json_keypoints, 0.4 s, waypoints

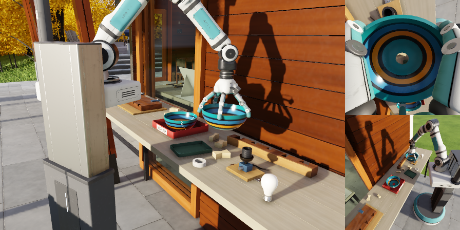R 382 -388 226, 0 0 -100, 4 100 0, 158, tips 0 -109 134, 104 -34 134, 63 86 135, -63 87 135, -104 -34 134. Base. Camera -669 -878 547, 78 57 -28, 59 -81 1
{"arm": {"points": [381.9, -388.1, 346.0, 378.4, -477.0, 225.9, 385.4, -299.1, 226.0], "thumb": [0.0, -108.5, 133.8], "index": [103.5, -33.6, 134.2], "middle": [62.8, 86.2, 135.4], "ring": [-62.5, 86.6, 135.4], "little": [-104.0, -34.0, 134.0]}, "base": [0.0, 0.0, 0.000]}

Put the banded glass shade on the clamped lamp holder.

{"arm": {"points": [346.5, -488.1, 330.5, 329.3, -576.1, 210.9, 364.4, -401.5, 210.0], "thumb": [0.0, -97.9, 139.2], "index": [88.9, -29.7, 142.4], "middle": [55.2, 75.8, 142.2], "ring": [-56.0, 74.6, 142.8], "little": [-88.8, -29.8, 142.9]}, "base": [-0.1, 0.2, 0.000]}
